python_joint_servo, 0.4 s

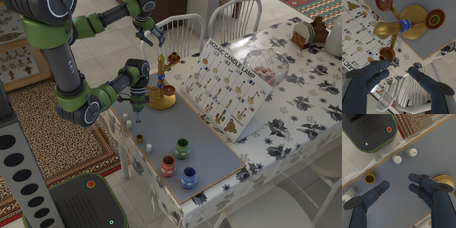R joints -31 -1 83 -14 -106 -35, 382 -48 876, 6 21 -98, 43 88 22, 37, tips 0 -27 145, 12 27 146, -12 26 147. L joints -11 13 95 -22 -111 -46, 590 149 1055, 41 -18 -89, -50 77 -39, 35, tips 0 27 145, 12 -25 147, -12 -26 147. Torso joints 825. Base. Camera -51 -923 1892, 40 57 -72, 84 -54 3
right.servo_j([-0.534, -0.012, 1.452, -0.241, -1.856, -0.613])
right.gripper.move(0.037)
right.move_thumb(0.000, -0.027, 0.145)
right.move_index(0.012, 0.027, 0.146)
right.move_middle(-0.012, 0.026, 0.147)
left.servo_j([-0.191, 0.229, 1.664, -0.387, -1.943, -0.807])
left.gripper.move(0.035)
left.move_thumb(0.000, 0.027, 0.145)
left.move_index(0.012, -0.025, 0.147)
left.move_middle(-0.012, -0.026, 0.147)
torso.move(0.825)
base.move(0.000, 0.000, 0.000)

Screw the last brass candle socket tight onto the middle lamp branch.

right.servo_j([-0.577, -0.030, 1.446, -0.445, -1.706, -1.118])
right.gripper.move(0.036)
right.move_index(0.012, 0.028, 0.146)
left.servo_j([-0.133, 0.115, 1.796, -0.129, -1.947, -0.250])
